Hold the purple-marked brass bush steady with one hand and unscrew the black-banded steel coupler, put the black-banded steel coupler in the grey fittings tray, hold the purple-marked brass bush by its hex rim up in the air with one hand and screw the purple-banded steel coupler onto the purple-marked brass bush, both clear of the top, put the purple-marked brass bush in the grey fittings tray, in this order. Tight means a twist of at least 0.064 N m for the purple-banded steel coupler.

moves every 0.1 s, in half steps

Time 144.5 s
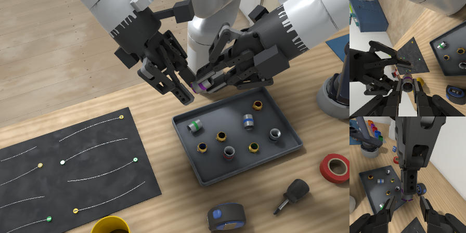C558 R503612333563566460478465409050e469512426 L511607333426566493566572482022e629501343

R500500500500500500460
R500500500500500500460
R500500500500500500461
hold
hold
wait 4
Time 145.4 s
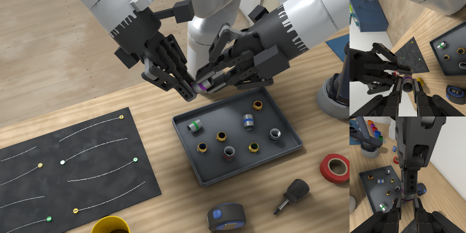C558 R503612333563566460478465409021e469512426 L511607333426566493567572482022e629501343

L500500500492506500500
L500500500472524497500
L500500500454540496500
L500500500450546496500
L500500500450546494500
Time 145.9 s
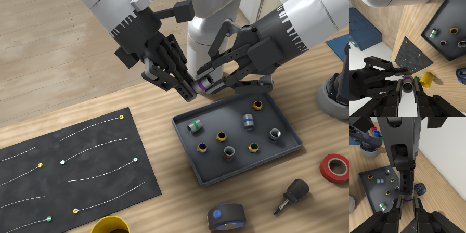C558 R503612333563566459478465409021e469512426 L511607334426566493557557441022e629501343

L500498498450544496500
L500500500454540496500
L500500502468526496500
L500500500484514499500
L500500498492508500500
